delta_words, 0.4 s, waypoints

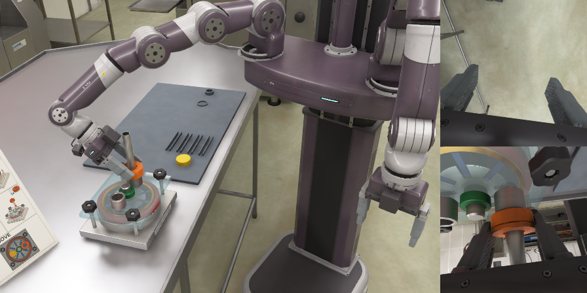R -256 690 923, 70 71 -12, 16 0 99, 55. L 313 637 630, 0 100 0, 80 0 -60, 94. Base. Camera 1630, -2 56 83, 100 3 0

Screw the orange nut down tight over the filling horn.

R right 1 away 2 cw 19 close 10 L right 0 tipaway 0 B500500500
